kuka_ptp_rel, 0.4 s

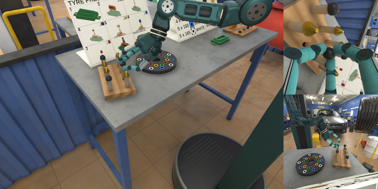R joints -49 6 90 23 -80 19, 362 399 105, 48 65 -59, 75 5 66, 18, tips 0 -18 153, 12 7 152, -17 10 153. Torso joints 845. Base. Camera -160 685 464, 61 -43 -66, -58 -81 -1

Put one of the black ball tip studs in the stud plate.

PTP_REL {A1 -0.01, A2 -0.06, A3 1.34, A4 -0.08, A5 -1.18, A6 0.52}
GRIP(2.8)
SET_thumb({thumb_x 0.0, thumb_y 2.1, thumb_z -1.0})
SET_index({index_x -4.0, index_y -2.3, index_z -2.1})
SET_middle({middle_x 2.5, middle_y -2.0, middle_z -1.5})
